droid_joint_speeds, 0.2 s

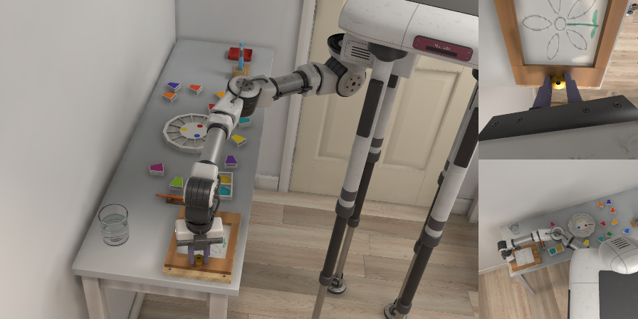R joints -51 94 -103 57 -80 82 162, 370 653 48, 0 0 -100, -82 -57 0, 25. Torso joints 666. Base. Camera -74 1442 1099, 32 -71 -63, -89 -44 5

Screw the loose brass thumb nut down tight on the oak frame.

[0.00, -0.01, 0.01, 0.00, -0.01, 0.01, -0.30, 0.63, 0.000, 0.000, 0.000, 0.00]
